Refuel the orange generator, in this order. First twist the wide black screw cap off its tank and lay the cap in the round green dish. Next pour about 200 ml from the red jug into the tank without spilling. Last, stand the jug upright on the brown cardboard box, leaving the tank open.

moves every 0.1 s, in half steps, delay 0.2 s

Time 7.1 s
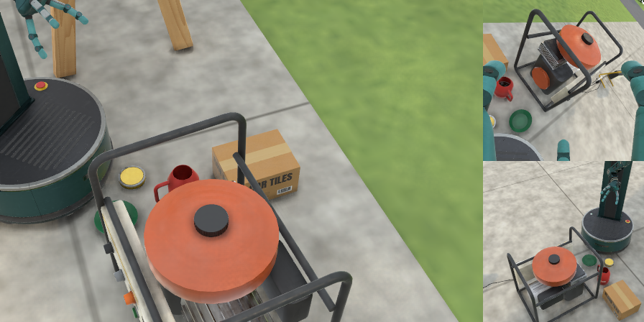C549 R381749578568550446442491419148t500416653i573542653m427542653e361662614

hold
R504502493498500499500t500506500i495497500m505497500
R509506479493502496500t500512500i490494500m510494500
R505506465494502495500i490494500m510494500
R494504451499500494500t500509500i491495500m509495500
R490502443502496491500t500506500i497498500m503498500
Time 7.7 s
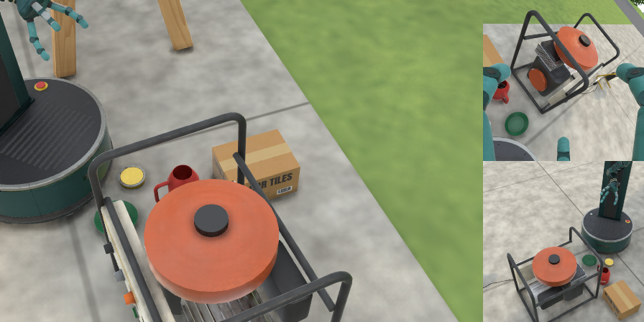C549 R382750575568547444441489420135t500424653i566538653m435538653e357663616

R495498428504494493500t500505500i497498500m503498500
R502490406504492495500t500497500i496498500m504498500
R514484392504488498500t500494500i501500500m499500500
R531478388503488503500t500501500i499499500m501499500
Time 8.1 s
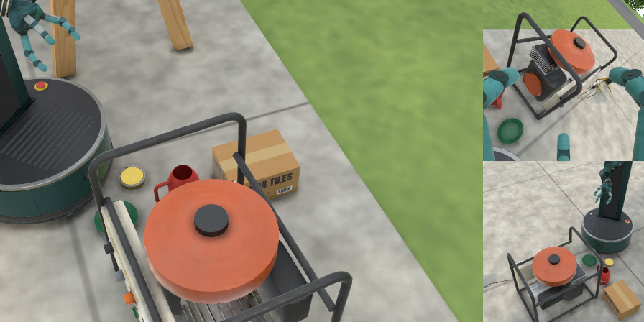C549 R382749558573545448444494417120t500432653i559534653m441534653e341666606

R546472388502488507500t500512501i487493501m513493501
R562468393500492510500t500502500i501500500m499500500
R572464401498496512500t500503500i497499500m503499500
R578460412497500513500t500497499i505503499m495503499
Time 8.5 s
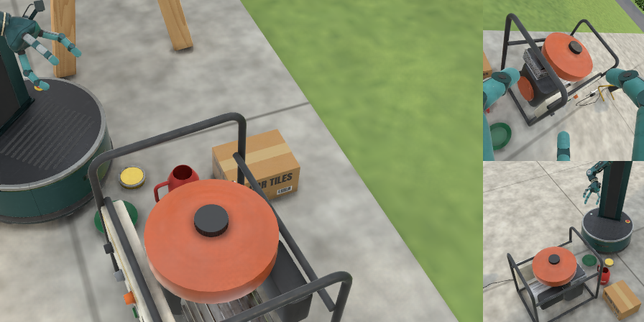C549 R391744534574549455451493413107t500436654i552530654m448530654e339666590

R583454418496504515500
R588450425494510516500
R590444429493514515500
R590438435493516512500
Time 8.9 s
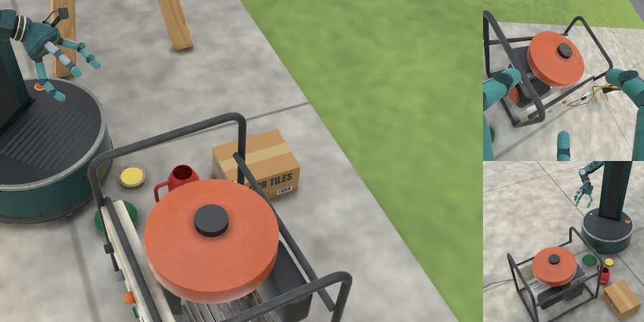C549 R410734516567556451450486415115t500433653i557533653m443533653e345664582

R590436442491518511500
R590434445491520511500
R591432446491520511500
R591430446492518509500
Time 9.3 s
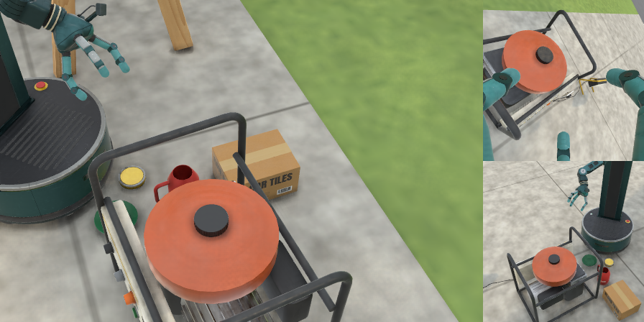C549 R427723504556558441442477422116t500433653i557533653m443533653e351663578

R590430447492518509500
R589428449491518511500
R585426454490518512500
R575428463491518511500
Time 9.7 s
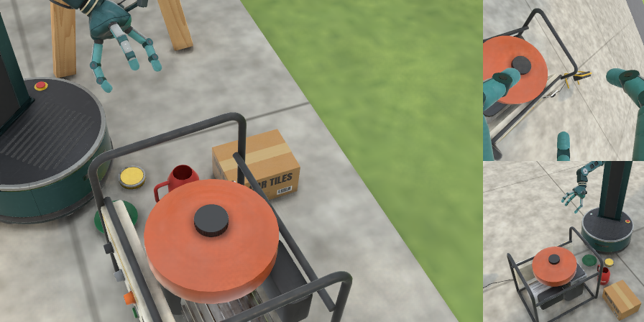C549 R449705491540558429433466434116t500433653i557533653m443533653e370654567

R561436473492516506500
R542452483495512503500
R525470492496508502500
R511486496
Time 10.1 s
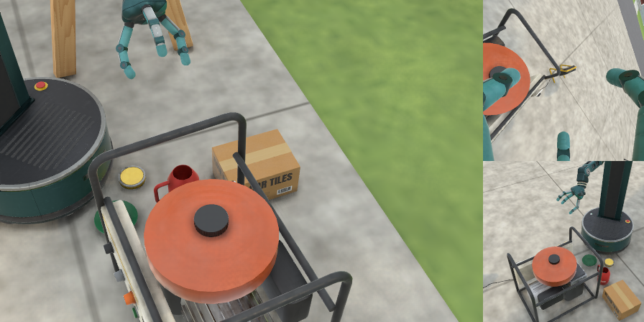C549 R463692484528556422428459445116t500433653i557533653m443533653e384643562

R503496500
hold
hold
hold
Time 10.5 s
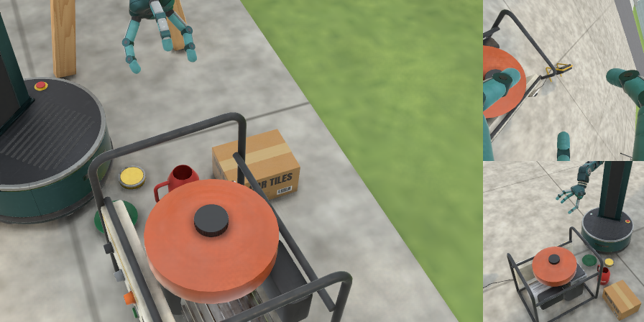C549 R464690483527555421427458446116t500433653i557533653m443533653e385642561

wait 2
Re499510502
hold
Re499516502
Re499518502
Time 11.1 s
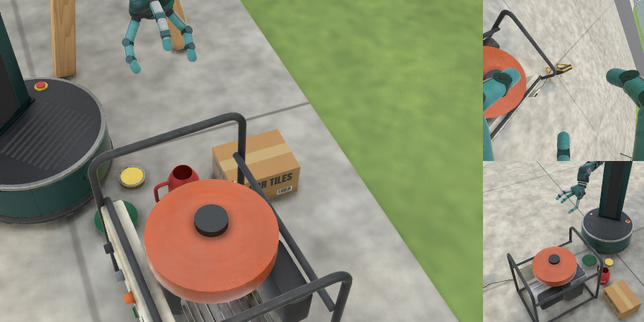C549 R464690484527555421427458446116t500433653i557533653m443533653e385642561

Re499522502
Re499520502
Re499522502
R500498500e499524502
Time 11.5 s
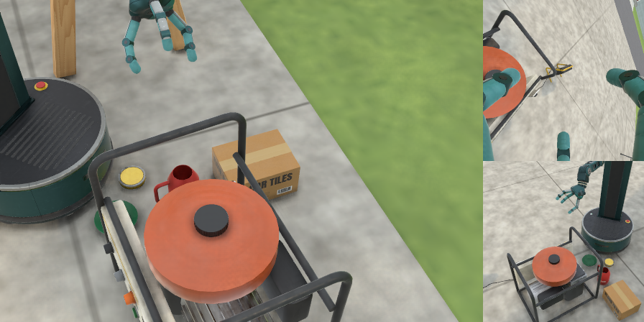C549 R464690484527555421427458446116t500433653i557533653m443533653e385646562

Re499526502
Re500528500
Re500530500
Re501530498
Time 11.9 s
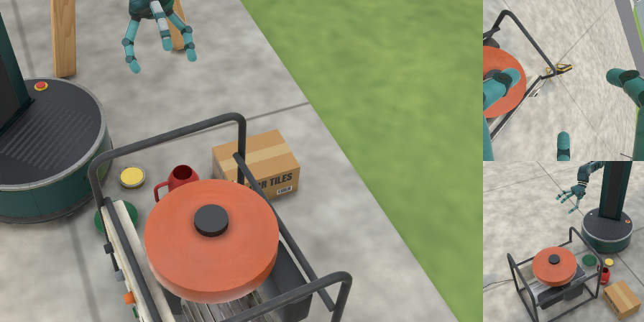C549 R464690484527555421427458446116t500433653i557533653m443533653e385652562

Re501530498
Re503532497
Re504532498
Re505532497
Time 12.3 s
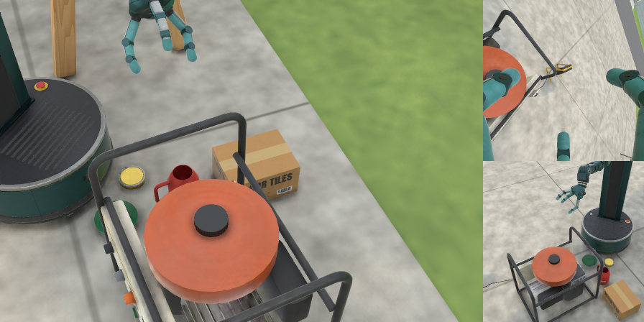C549 R464690484527555421427458446116t500433653i557533653m443533653e385658562

Re505532497
Re507532495
R500498500e507532495
Re507532495
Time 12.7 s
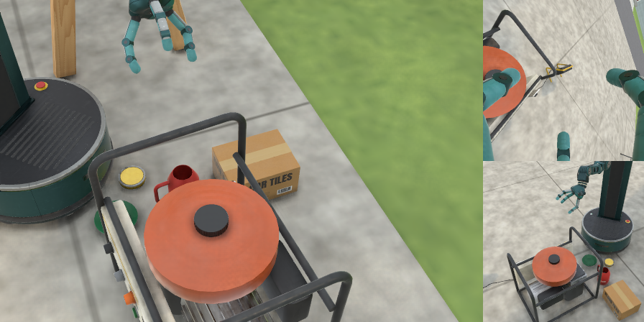C549 R464690484527555421427458446116t500433653i557533653m443533653e386667561

Re508530494
Re508530494
Re508530494
Re509528492
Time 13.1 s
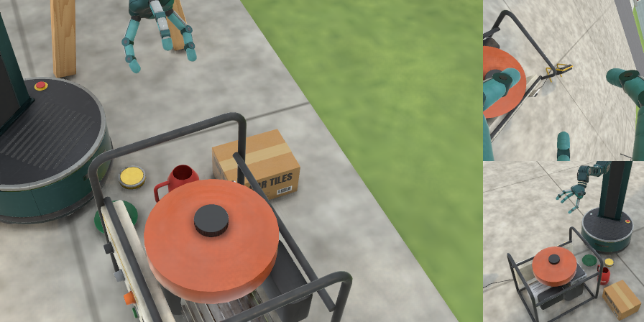C549 R464690484527555421427458446116t500433653i557533653m443533653e388674559

Re509526492
Re509526492
Re509526492
Re509524492
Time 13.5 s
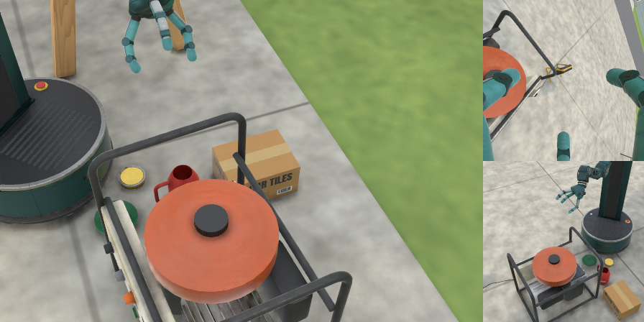C549 R464690484527555421427458446116t500433653i557533653m443533653e390680558

Re509524492
Re510524490
Re510524490
Re510522490
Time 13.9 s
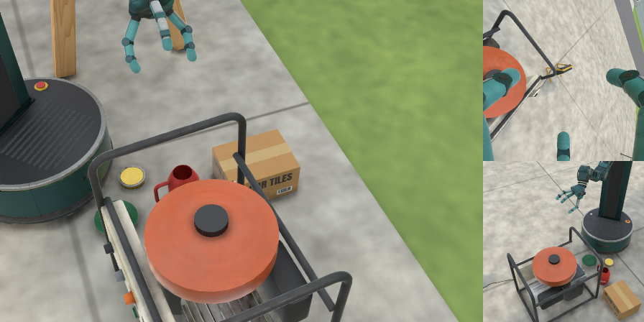C549 R464690484527555421427458446116t500433653i557533653m443533653e392684556

Re510522490
Re510520490
Re510520490
Re510520490
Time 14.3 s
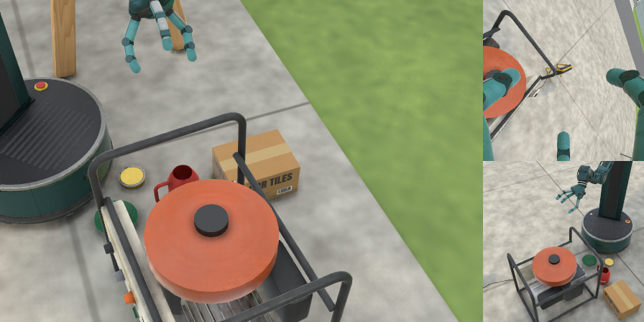C549 R464690484527555421427458446116t500433653i557533653m443533653e395690554

Re510520490
Re510518490
Re510518490
Re510516490
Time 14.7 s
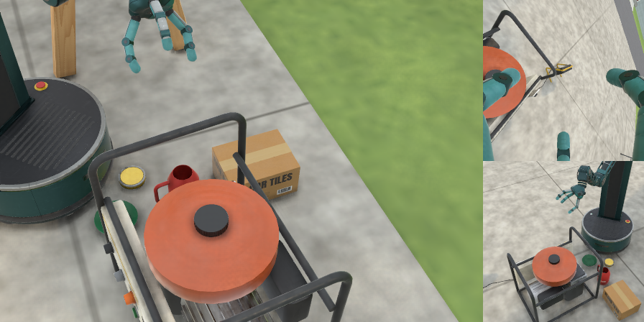C549 R464690484527555421427458446116t500433653i557533653m443533653e397693552

Re509514492
R500502500e508514494
Re507512495
Re507510495
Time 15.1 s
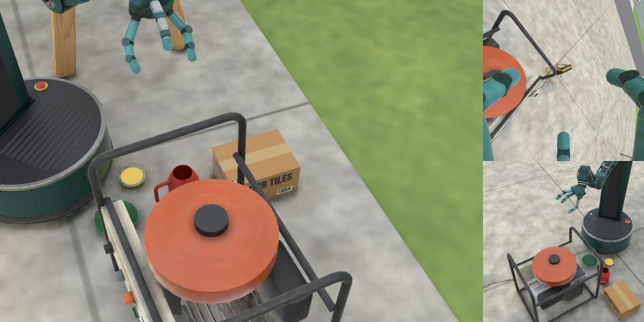C549 R464690484527555421427458446116t500433653i557533653m443533653e399697550

Re507508495
Re505508497
Re505508497
hold
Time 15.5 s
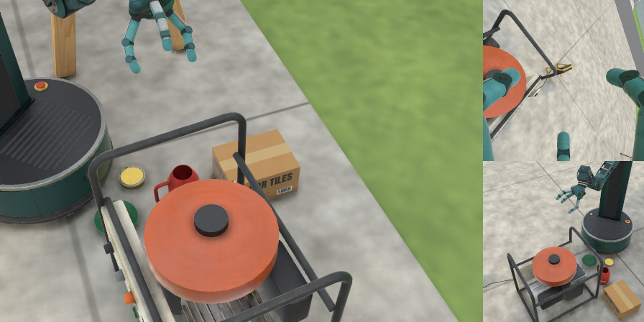C549 R464690484527555421427458446116t500433653i557533653m443533653e401699548

Re503506497
Re503506497
hold
R501500498e501504498
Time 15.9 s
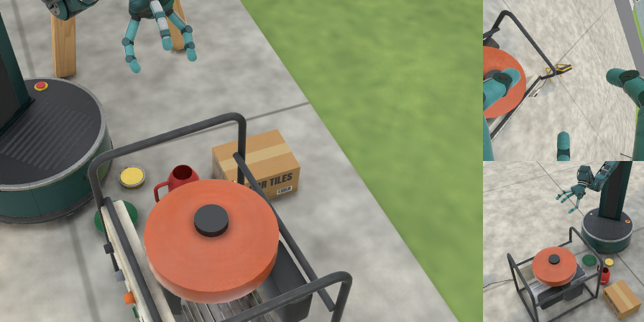C549 R464690484527555421427458446116t500433653i557533653m443533653e402700548

hold
hold
hold
hold
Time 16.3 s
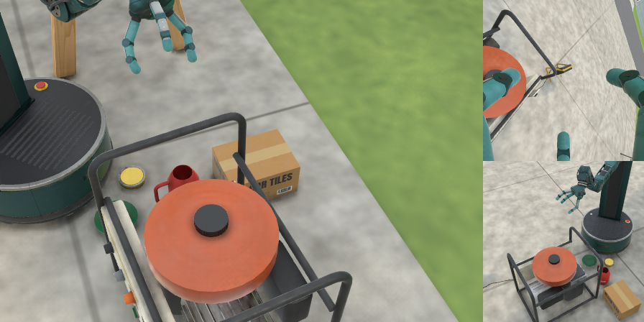C549 R464690483527555421427458446116t500433653i557533653m443533653e402700547

hold
R500502500e500506500
R500508500
R500516500e500516500
R500522500e500526500
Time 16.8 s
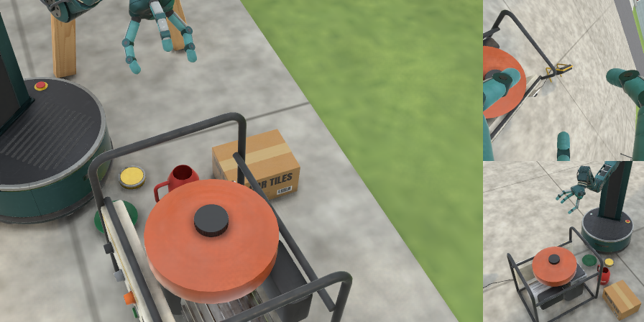C549 R464690483527555421427458446116t500433653i557533653m443533653e402701547

R500532500e500534500
R500536500e500538500
R500544500e499546502
R500550500e499552502
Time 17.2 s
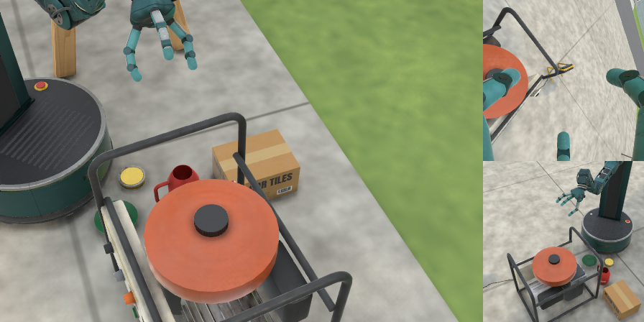C549 R464697483527555421427458446116t500433653i557533653m443533653e402708547

R500556500e497556503
R500554500e497554503
R500548500e499548502
R500542500e500544500
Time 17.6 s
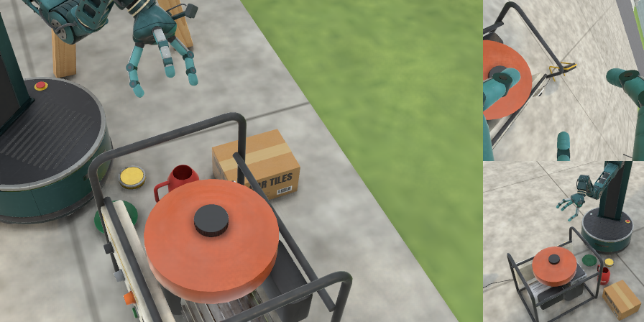C549 R464709483527555421427458446116t500433653i557533653m443533653e402720548

R500542500e500544500
R500544500e500544500
R500544500e499546502
R500544500e499546502
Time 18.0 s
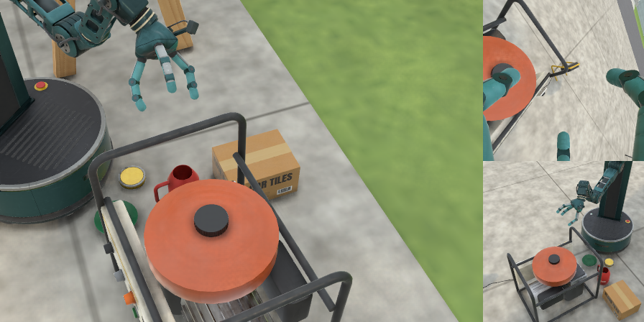C549 R464719483527555421427458446116t500433653i557533653m443533653e402729548

R500542500e500544500
R500542500e500544500
R500544500e500546500
R500546500e499546502
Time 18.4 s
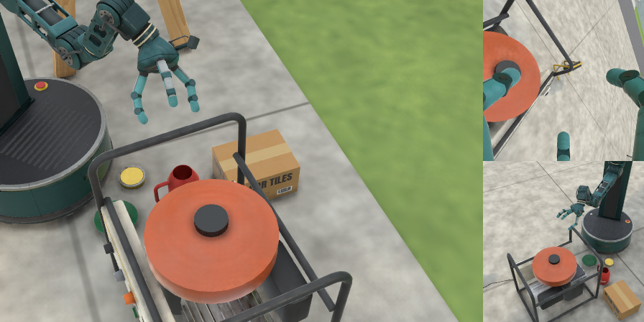C549 R464727483527555421427458446116t500433653i557533653m443533653e402737548

R500542500e499544502
R500540500e500542500
R500542500e500544500
R500544500e500546500
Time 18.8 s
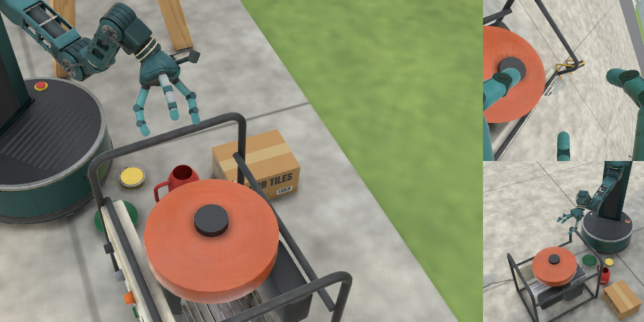C549 R464738483527555421427458446116t500433653i557533653m443533653e402748548

R500546500e499548502
R500544500e499546502
R500542500e500542500
R500540500e500542500
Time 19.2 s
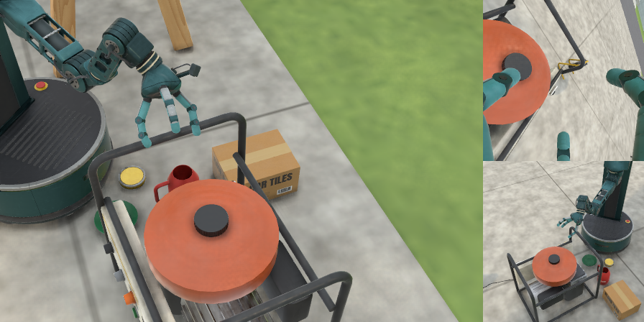C549 R464747483527555421427458446116t500433653i557533653m443533653e402756548

R500544500e500546500
R500544500e500546500
R500546500e499548502
R500544500e499546502
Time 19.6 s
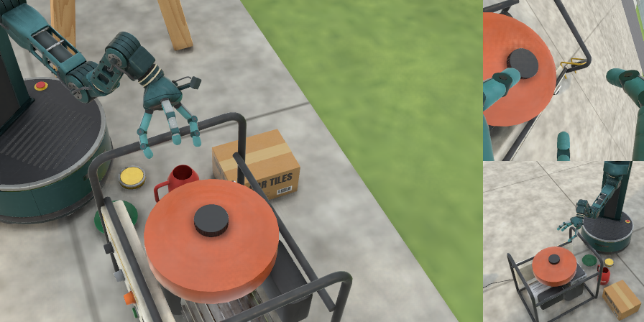C549 R464757483527555421427458446116t500433653i557533653m443533653e402768547

R500540500e500542500
R500532500e503536500
R500524500e503526500
R500514500
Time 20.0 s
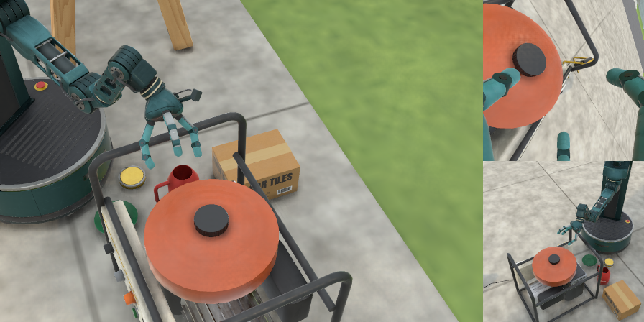C549 R464766483527555421427458446116t500433653i557533653m443533653e402777547

R499506502
hold
hold
hold
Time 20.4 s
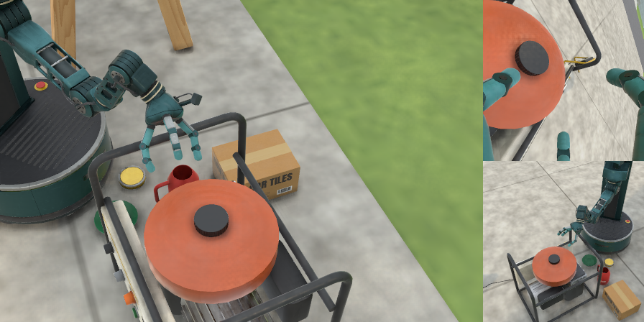C549 R464768483527555421427458446116t500433653i557533653m443533653e402779547

hold
R509508492496502499500
R520518485491506498500
R533530476487508497500
R544538466481510495500
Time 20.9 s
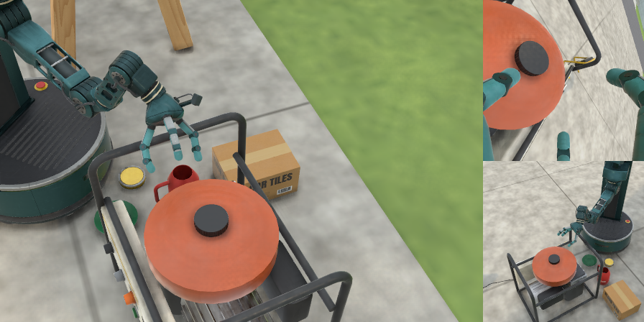C549 R465768483527554420426458447116t500433653i557533653m443533653e402779548

R554546457477514494500
R561554452474516494500
R555554452474514494500
R548552457478510495500
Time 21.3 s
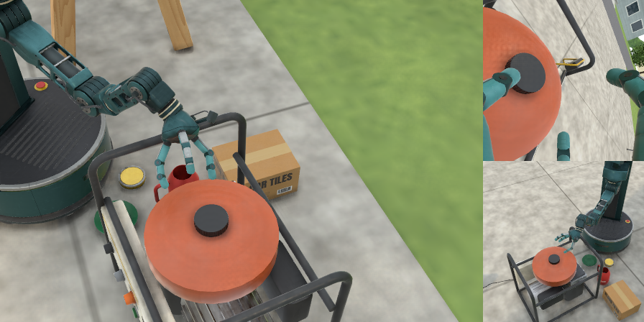C549 R475778474520540411420453462116t500433653i557533653m443533653e405780552

R534546466485506496500
R519542474491502498500
R511536480
R504528485498500499500
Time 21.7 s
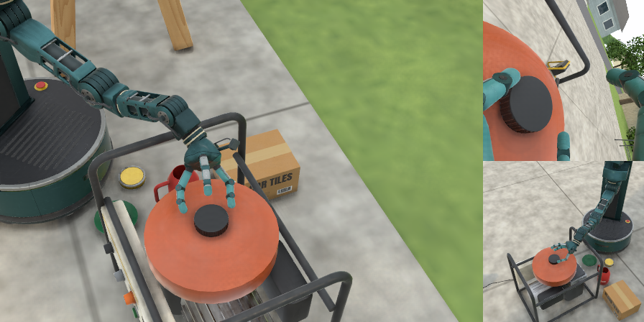C549 R484788465513527405417451474116t500433653i557533653m443533653e408773552

R501516493
hold
hold
hold
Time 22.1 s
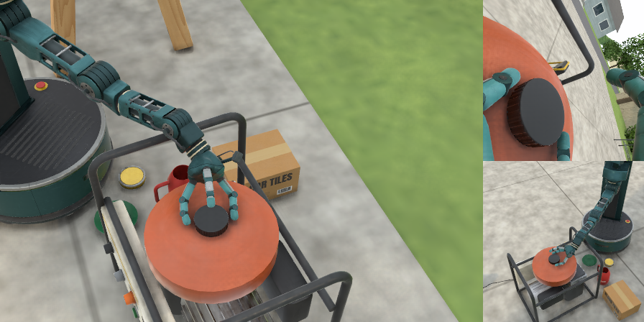C549 R485793463513525404416451475116t500433653i557533653m443533653e408768551

R501502498498500499500t500503500i499499500m501499500
R501504498t500509500i494497500m506497500
R501502498497498500500t500513500i490494500m510494500
Ri490494500m510494500
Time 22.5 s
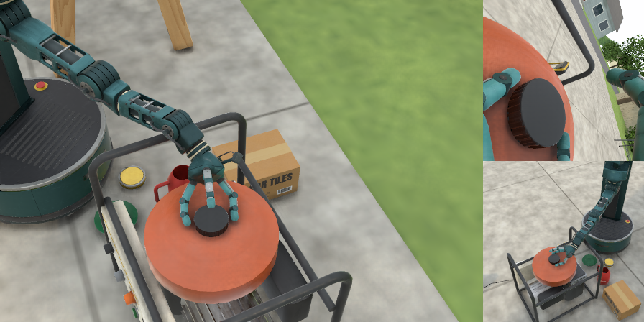C549 R485794462513525404416452476112t500436653i556532653m444532653e408767551

R500500500500498500500t500506500i490494500m510494500
Rt500492500i490494500m499500500
R500500500500498500500t500499500i494496500m507496500
R500500497500496500500t500515499i479488495m524486496
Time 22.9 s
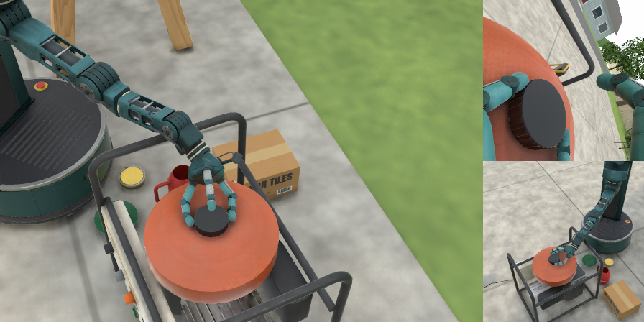C549 R485794462515524404416451475094t500444653i545526653m451528653e408769551

R500500497500488500500t500532495i466481487m541476488
R498498499500478500500t500534493i464479484m545474484
R498498499500470500500t500539491i472484485m549472480
R499498502500464500500t500541489i488493494
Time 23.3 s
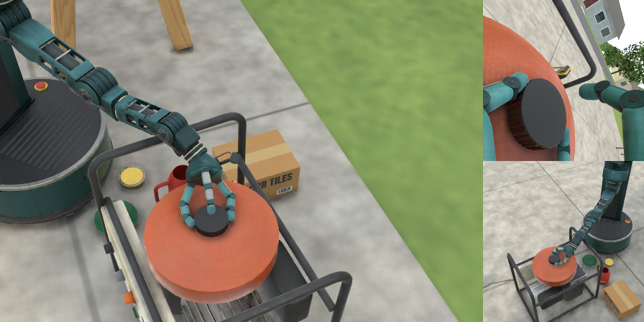C549 R485794462520525405418451470072t500444653i519511646m453527652e407773551

R499496502497458500500i498499502
R497496500499456502500t500540490i504502506
R497496500500456500500t500538491i505503505m546473483
R497496500500456500500t500536492m544474485
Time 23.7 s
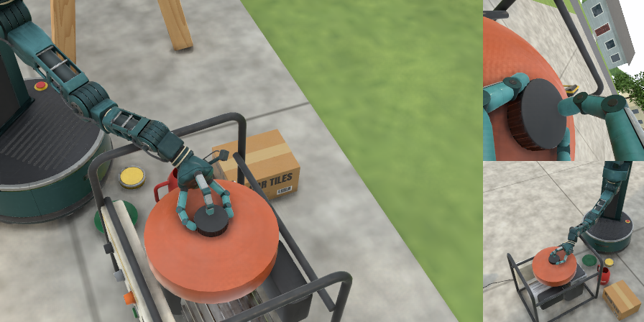C549 R485794462545525414429451449059t500444653i503502640m454527651e399783546

R497496500500458500500t500535492i503502501m543475486
R497496500500460500500t500534493m542476486
R498496499500466500500t500533493
R497496500500472500500
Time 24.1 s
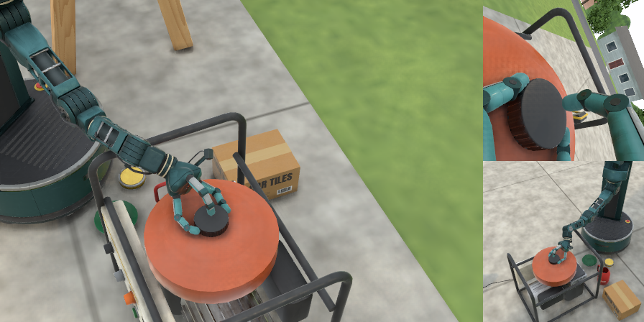C549 R486794462569524431447451430062t500445653i507504642m453527652e393779538

R497496500500482500500t500534492m543475485
Rt500535492i499499499m544475484
hold
hold
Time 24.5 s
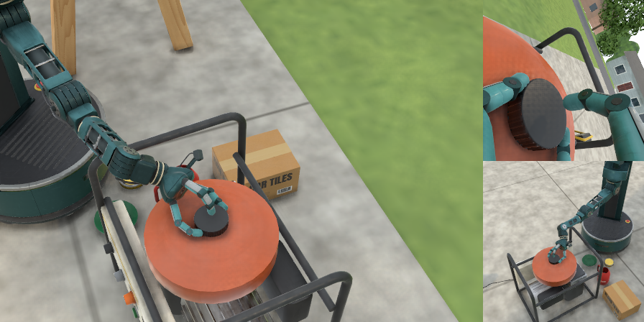C549 R486794462577524441457451424062t500445652i508504642m453527652e392770534

Rt500518498m524486496
R499496502500504500500t500500499i501500500m500500501
R500498503500512500500t500499500i502501501m499500500
R500498503500522500500t500499500i503502501m499501500
R502500501500530500500t500499500m499500499
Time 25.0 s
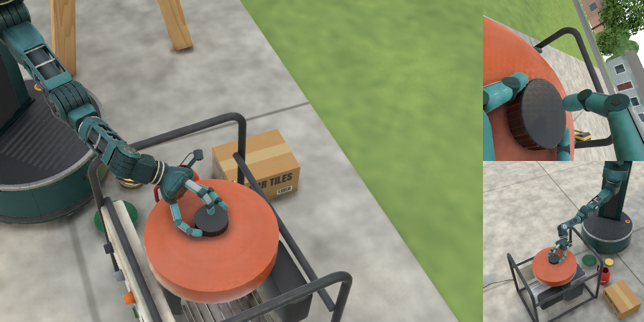C549 R486794462575524438454451426065t500442652i507504642m451528653e392774536

R502502501500534500500t500498500i503502501m499501500
R503502503500536500500t500492500i516509506m494504500
R503500503500538500500t500490500i528516508m492505500
R503500503500540500500t500493500i532519508m494503500
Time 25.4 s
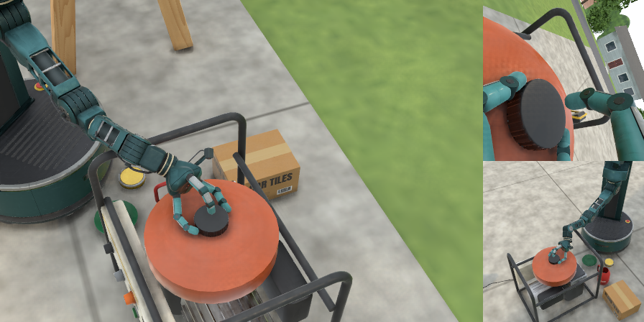C549 R486794462558524422438451439072t500439652i512507644m449529652e395783542

R503500503500538500500t500499500i530517505m499501500
R503500503500536500500t500503500i520511502m502499500
R502500501500536500500t500504500m503498500
R502500501500532500500t500504500i505503500m503498500
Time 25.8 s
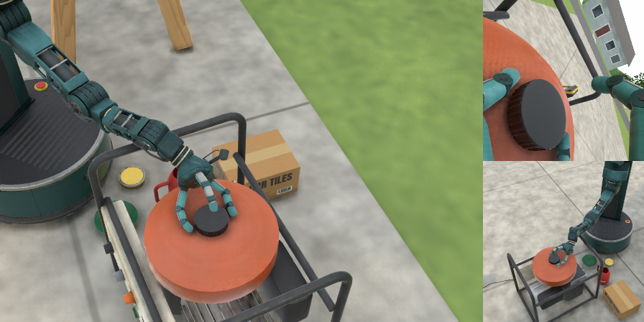C549 R485794462537524410425451456105t500433652i545526652m444532652e400783547

R503498503500526500500t500504500
R502500501500516500500
hold
hold
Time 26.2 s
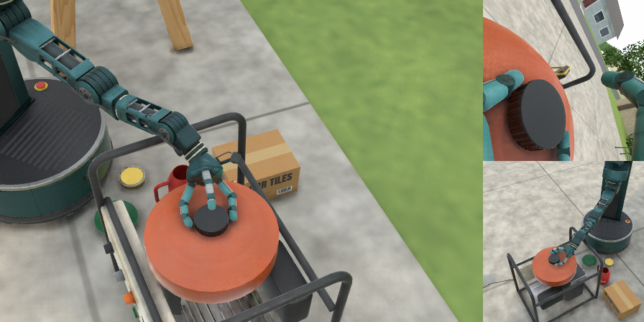C549 R485793462517524404417451473105t500438652i552530652m447531652e407772551

hold
R500498500t500502500i498499500m503498500
R500498500500498500500t500508500i493496500m508496500
Rt500511500i490494500m511494500
Rt500510500i490494500m501500500
